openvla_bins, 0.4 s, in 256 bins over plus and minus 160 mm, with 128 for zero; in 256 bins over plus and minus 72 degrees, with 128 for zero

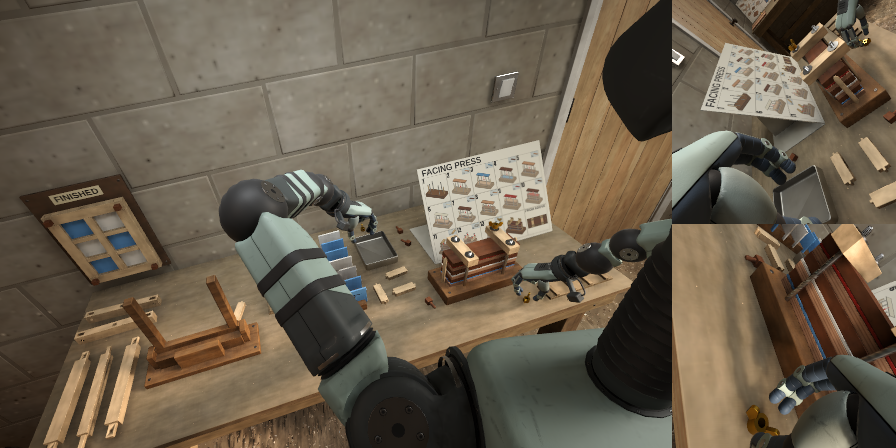R 513 187 898, 12 78 61, -73 -35 59, 27, tips 13 19 104, 20 59 105, 5 59 105, -8 34 55. L 68 28 873, 12 78 61, -82 42 -39, 41, tips 13 -12 105, 20 -66 105, 5 -66 105, -8 -34 55. Base. Camera 779, -12 -79 -61

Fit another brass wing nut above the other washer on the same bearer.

129 137 135 128 128 128 86 128 128 128 128 128 128 128 128 128 128 128 128 128 128 128 128 128 128 131 128 128 128 128 128 128 128 128 128 128 128 128 128 128 128
